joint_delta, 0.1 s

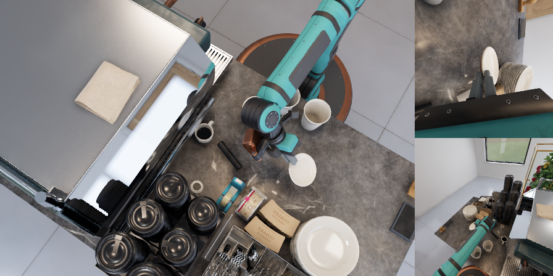R joints 48 -13 110 39 85 -9, 472 -246 132, 46 42 -79, 53 58 62, 5. Camera 719 -562 1360, -29 6 -96, 20 98 0

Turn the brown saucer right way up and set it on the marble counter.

R519509579582476438495
